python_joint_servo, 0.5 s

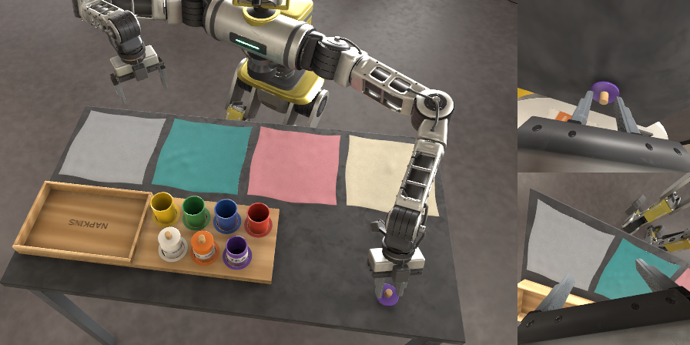R joints 100 55 -75 123 108 -106 11, 341 -200 172, 0 0 -100, -87 50 0, 110. L joints 112 80 -123 76 84 -61 35, 463 602 31, 30 22 -93, -58 81 0, 39. Torso joints 304. Base. Camera 902 507 1003, -49 -29 -82, -51 86 0
right.servo_j([1.741, 0.956, -1.303, 2.143, 1.880, -1.852, 0.193])
right.gripper.move(0.110)
left.servo_j([1.948, 1.390, -2.141, 1.331, 1.466, -1.073, 0.605])
left.gripper.move(0.039)
torso.move(0.304)
base.move(0.000, 0.000, 0.000)

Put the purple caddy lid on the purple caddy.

left.servo_j([1.940, 1.390, -2.140, 1.330, 1.467, -1.068, 0.605])
left.gripper.move(0.032)
